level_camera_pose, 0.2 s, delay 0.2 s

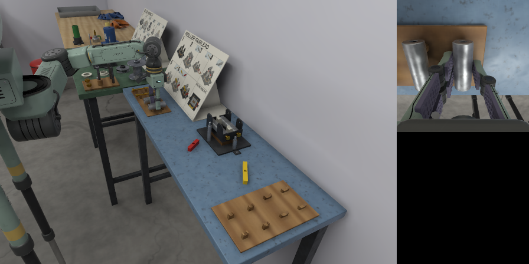R -166 566 1046, 0 100 0, 44 0 -90, 27. Base. Camera 603, 2 56 83, 100 -3 0
R458642512500600500544500410027 B500500500

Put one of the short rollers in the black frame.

R461634510500600500544500410018
